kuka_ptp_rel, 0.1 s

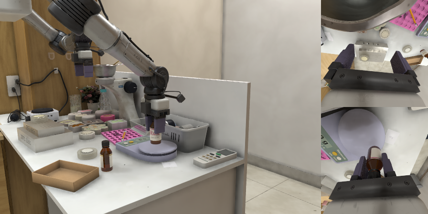R joints 7 62 -41 82 62 -57 13, 353 -522 115, 0 0 -100, -1 -100 0, 37. L joints 50 13 -89 113 50 -98 97, 308 -40 279, 0 0 -100, 0 -100 0, 94. Torso joints 561. Camera -186 -1260 364, 60 78 -19, 79 -61 -2

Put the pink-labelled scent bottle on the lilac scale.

R: PTP_REL {A1 1.00, A2 -1.33, A3 -0.25, A4 -0.72, A5 -0.86, A6 -0.74, A7 0.28}
R: GRIP(33.0)
L: PTP_REL {A1 -0.04, A2 -0.06, A3 -0.02, A4 -0.01, A5 -0.02, A6 0.00, A7 0.05}
